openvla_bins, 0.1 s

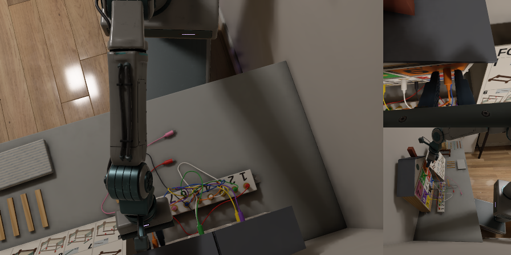R -82 254 979, 15 69 71, -96 26 -5, 21. Camera 1309, -1 -21 -98

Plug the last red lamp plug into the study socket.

127 126 126 128 128 128 48
